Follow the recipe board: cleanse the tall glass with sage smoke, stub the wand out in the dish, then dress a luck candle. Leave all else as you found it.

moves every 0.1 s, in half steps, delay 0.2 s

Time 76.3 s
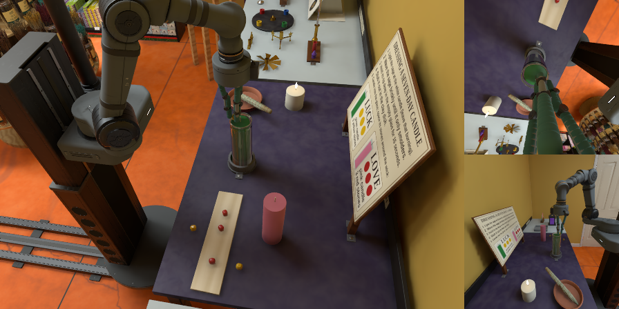C549 R496673434500600500436500423016e444581413

hold
hold
hold
R500486500
R498470496
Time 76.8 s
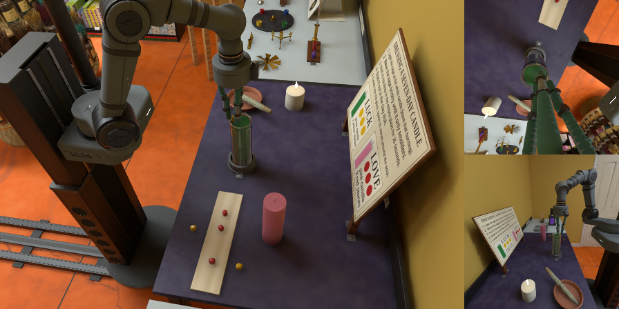C549 R496673434500600500436500424023e444581413

R488462483498504496500
R478464466493506491509
R467482441490510487500
R463508422488512485500
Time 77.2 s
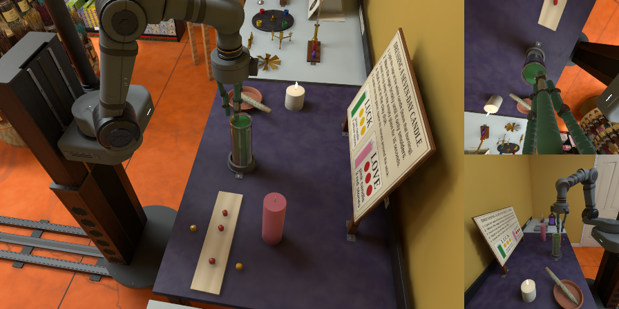C549 R495668433501600499435500424023e441580412

R470536413488514485500
R478554414489512489500
R482566417489512493500
R483570419489512495500
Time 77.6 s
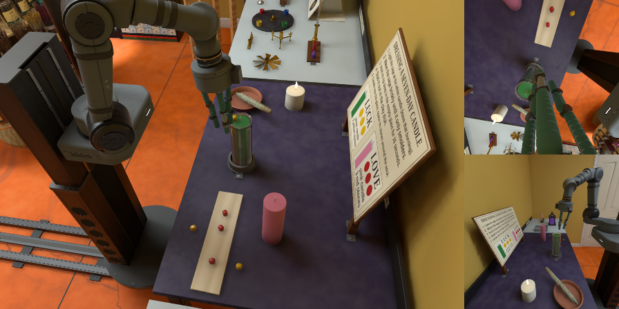C549 R488669417512599491429502430032e427577405

R479570422490512499500
R473568425490514503500
R463568428489514505500e525516489
R456568433487514506500
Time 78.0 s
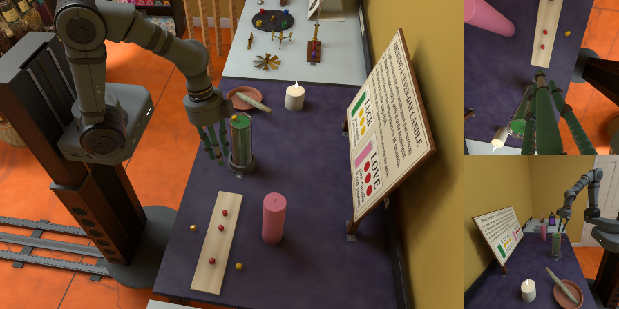C549 R484682402514598483424500436032e427578402

R445568438487512506500
R445566446489512507500
R451562455491510507500
R455556461493508505500
